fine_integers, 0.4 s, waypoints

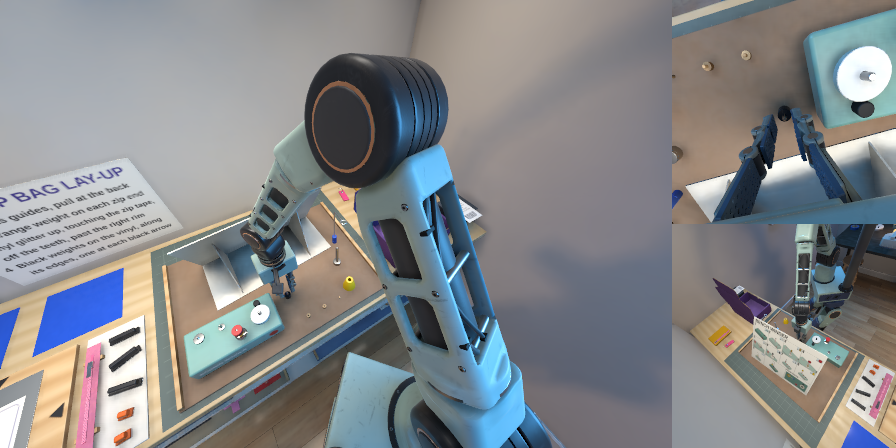R 235 392 883, 0 0 -100, -75 66 0, 23. Base. Camera -6 158 1525, 63 19 -75, 29 -96 0
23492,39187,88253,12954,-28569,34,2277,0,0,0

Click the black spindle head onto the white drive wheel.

23477,39216,86660,12943,-28585,18,1584,-2,5,0
